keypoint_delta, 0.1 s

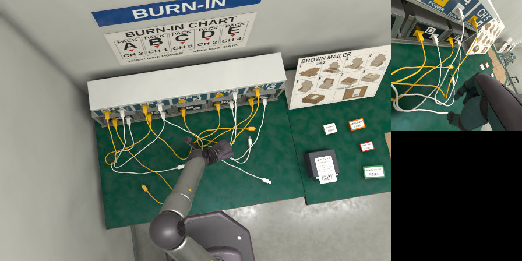R 116 1438 176, 13 97 -19, 74 3 67, 14, tips 14 26 125, 15 67 125, 7 44 74, -10 40 66, -22 39 60. Base. Camera 1581, 0 98 19, 100 0 0

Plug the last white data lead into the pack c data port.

R535530478555485480540483481t500500500i500500500m500500500r500500500l501500500 B500500500
